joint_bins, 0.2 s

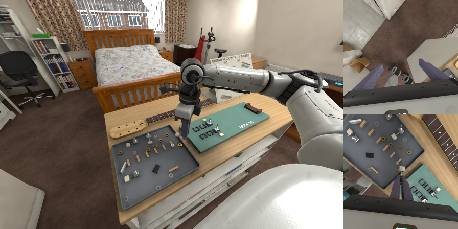R joints 90 63 -82 118 -88 98 22, 401 -280 94, 3 -2 -100, 55 -84 3, 6. L joints 121 59 -102 99 -72 101 -92, 440 322 201, -1 0 -100, 74 -68 0, 128. Torso joints 365. Base. Camera 143 -46 467, 66 -42 -62, -54 -84 0

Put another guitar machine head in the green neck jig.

133 146 122 118 120 126 143 0 128 128 128 128 128 128 128 255 128 128 128 128
